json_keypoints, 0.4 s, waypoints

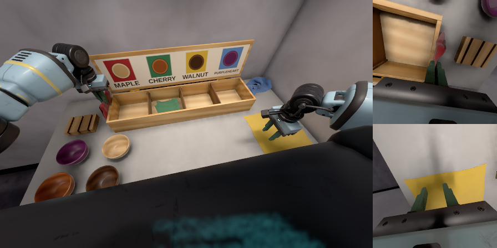R 345 -427 75, -1 0 -100, 100 0 -1, 39. L 641 283 128, 0 2 -100, 1 100 2, 4. Base. Head -12 55. Camera 147 -14 551, 56 -11 -82, -20 -98 0
{"right": {"points": [346.6, -427.0, 195.0, 316.1, -427.3, 75.3, 374.8, -427.5, 74.7]}, "left": {"points": [641.1, 280.0, 248.4, 640.7, 294.3, 128.7, 640.4, 270.7, 128.2]}, "base": [0.0, 0.0, 0.000], "head": [-0.201, 0.967]}

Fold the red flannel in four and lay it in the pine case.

{"right": {"points": [346.6, -426.9, 194.7, 316.1, -427.2, 75.0, 374.8, -427.4, 74.4]}, "left": {"points": [639.8, 226.3, 224.4, 639.6, 249.5, 106.0, 639.3, 224.1, 103.7]}}
